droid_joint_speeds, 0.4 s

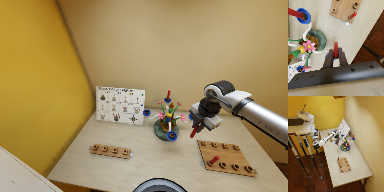R joints 83 107 -75 126 -70 90 -91, 598 -105 1074, 5 -1 -100, -69 -72 -2, 17. Torso joints 680. Base. Camera 250 32 1484, 73 29 -62, 37 -93 0

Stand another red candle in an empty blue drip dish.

[-0.38, 0.02, 0.13, 0.14, 0.15, 0.03, 0.55, 1.00, 0.004, 0.000, 0.000, 0.000]
